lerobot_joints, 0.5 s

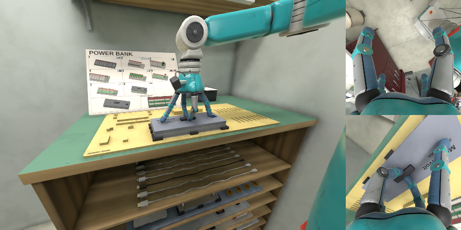R joints 73 83 -73 124 93 -79 81, 374 -324 44, -4 1 -100, 91 -41 -4, 8, tips 0 -10 122, 80 0 120, 0 11 121, -76 0 122. L joints 140 73 -94 85 -49 115 -44, 385 291 431, 0 0 -100, 0 -100 0, 126, tips 0 73 123, 73 0 123, 0 -73 123, -73 0 123. Torso joints 348. Base. Head -41 21. Camera 147 -61 178, 70 -62 -35, -66 -75 0
{"right_j1.pos": 73.0, "right_j2.pos": 83.0, "right_j3.pos": -73.0, "right_j4.pos": 124.3, "right_j5.pos": 93.5, "right_j6.pos": -78.9, "right_j7.pos": 81.0, "right_grip.pos": 6, "right_thumb_x.pos": 0.0, "right_thumb_y.pos": -10.5, "right_thumb_z.pos": 122.0, "right_index_x.pos": 80.2, "right_index_y.pos": 0.0, "right_index_z.pos": 120.5, "right_middle_x.pos": 0.0, "right_middle_y.pos": 10.7, "right_middle_z.pos": 120.8, "right_ring_x.pos": -75.7, "right_ring_y.pos": 0.0, "right_ring_z.pos": 121.8, "left_j1.pos": 140.4, "left_j2.pos": 72.6, "left_j3.pos": -93.8, "left_j4.pos": 84.5, "left_j5.pos": -48.7, "left_j6.pos": 114.7, "left_j7.pos": -44.3, "left_grip.pos": 100, "left_thumb_x.pos": 0.0, "left_thumb_y.pos": 72.7, "left_thumb_z.pos": 123.1, "left_index_x.pos": 72.8, "left_index_y.pos": 0.0, "left_index_z.pos": 123.1, "left_middle_x.pos": 0.0, "left_middle_y.pos": -72.8, "left_middle_z.pos": 123.1, "left_ring_x.pos": -72.8, "left_ring_y.pos": 0.0, "left_ring_z.pos": 123.1, "t1.pos": 348.4, "forward.pos": 0.0, "left.pos": 0.0, "turn_left.pos": 0.0, "pan.pos": -41.3, "tilt.pos": 20.6}

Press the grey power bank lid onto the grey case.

{"right_j1.pos": 74.2, "right_j2.pos": 83.7, "right_j3.pos": -71.9, "right_j4.pos": 124.7, "right_j5.pos": 95.3, "right_j6.pos": -80.3, "right_j7.pos": 81.0, "right_grip.pos": 17, "right_thumb_x.pos": 0.0, "right_thumb_y.pos": -19.4, "right_thumb_z.pos": 123.0, "right_index_x.pos": 84.7, "right_index_y.pos": 0.0, "right_index_z.pos": 118.0, "right_middle_x.pos": 0.0, "right_middle_y.pos": 19.7, "right_middle_z.pos": 122.1, "right_ring_x.pos": -80.5, "right_ring_y.pos": 0.0, "right_ring_z.pos": 119.3, "left_j1.pos": 140.4, "left_j2.pos": 72.5, "left_j3.pos": -93.8, "left_j4.pos": 84.4, "left_j5.pos": -48.7, "left_j6.pos": 114.7, "left_j7.pos": -44.3, "left_grip.pos": 100, "left_thumb_x.pos": 0.0, "left_thumb_y.pos": 72.7, "left_thumb_z.pos": 123.1, "left_index_x.pos": 72.8, "left_index_y.pos": 0.0, "left_index_z.pos": 123.1, "left_middle_x.pos": 0.0, "left_middle_y.pos": -72.8, "left_middle_z.pos": 123.1, "left_ring_x.pos": -72.8, "left_ring_y.pos": 0.0, "left_ring_z.pos": 123.1, "t1.pos": 348.4, "forward.pos": 0.0, "left.pos": 0.0, "turn_left.pos": 0.0, "pan.pos": -41.4, "tilt.pos": 20.6}
